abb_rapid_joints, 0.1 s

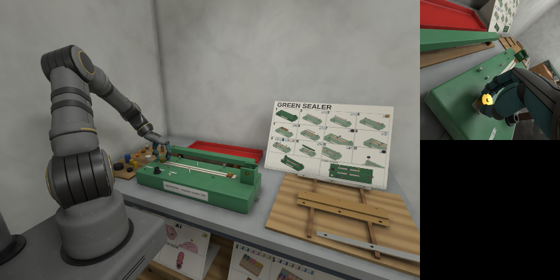R joints -56 33 -30 100 -22 65 120, 449 124 81, 1 0 -100, 19 -98 0, 16, tips 8 24 104, 20 49 105, 6 55 106. Torso joints 558. Base. Camera -162 -403 437, 84 43 -34, 44 -90 -3
MoveAbsJ [-56.4,32.5,-29.7,100.2,-21.7,64.6,120.0], vmax, fine, tool0;
g_MoveTo 15.7;
Set_thumb [7.7,24.1,103.6];
Set_index [20.4,49.4,105.0];
Set_middle [5.8,55.3,105.6];
Set_torso [557.7];
Set_base [0.0,0.0,0.0];

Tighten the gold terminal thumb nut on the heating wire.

MoveAbsJ [-55.2,35.2,-29.7,96.2,-17.5,69.9,123.3], vmax, fine, tool0;
g_MoveTo 0.1;
Set_thumb [16.8,42.7,98.0];
Set_index [18.5,43.0,102.9];
Set_middle [4.4,41.7,100.1];
Set_base [-0.1,-0.1,0.0];
